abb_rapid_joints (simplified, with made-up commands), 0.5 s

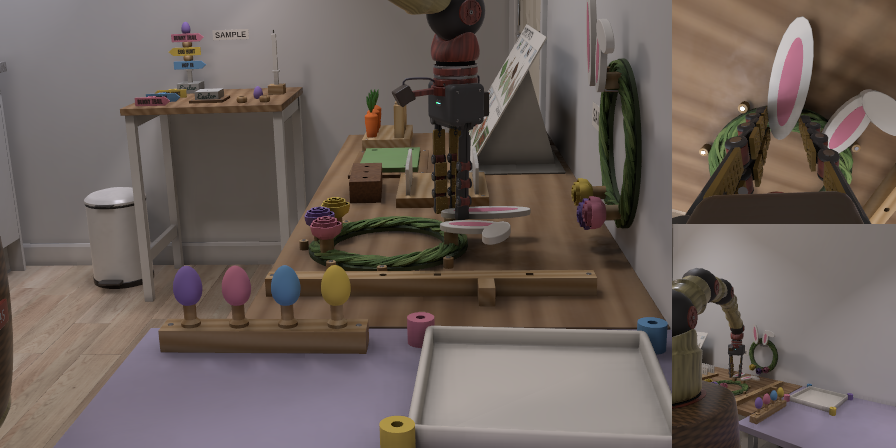R joints -26 64 13 43 0 60 7, 763 354 861, -1 0 -100, 32 -95 0, 35. Torso joints 278. Base. Camera 639 -946 1196, -4 96 -27, 100 3 -4
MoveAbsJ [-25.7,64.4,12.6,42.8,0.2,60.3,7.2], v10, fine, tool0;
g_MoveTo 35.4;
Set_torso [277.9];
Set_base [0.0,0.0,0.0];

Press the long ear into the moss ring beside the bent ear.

MoveAbsJ [-25.9,64.7,13.4,43.1,-0.3,58.2,8.1], v20, fine, tool0;
g_MoveTo 27.2;
Set_base [-0.1,-0.2,0.0];
